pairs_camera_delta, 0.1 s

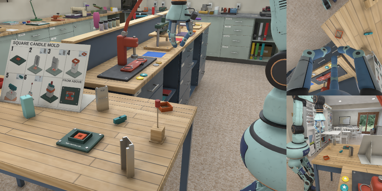R 137 -212 1042, 0 92 39, -100 2 -3, 22, tips 0 -19 147, 16 10 146, -16 10 146. Base. Camera 507, 0 -92 -39

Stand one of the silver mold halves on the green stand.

position x=+1 y=+0 z=+0 grip=+1 thumb thumb_x=+0 thumb_y=-1 thumb_z=+0 index index_x=+0 index_y=+1 index_z=+0 middle middle_x=+0 middle_y=+1 middle_z=+0 | base forward=+15 left=+27 turn_left=-0.1
